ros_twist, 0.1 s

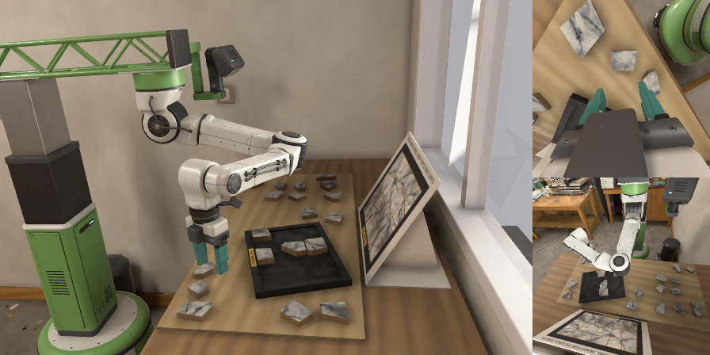R 522 -315 72, 1 1 -100, -85 52 0, 61. Base. Camera 809 -1149 605, -16 92 -35, 99 14 -7

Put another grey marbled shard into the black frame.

twist: {linear: {x: -0.088, y: -0.082, z: -0.012}, angular: {x: 0.00, y: 0.01, z: -0.65}}
gripper: {position: 0.061}
cmd_vel: {linear: {x: 0.000, y: 0.000}, angular: {z: 0.00}}
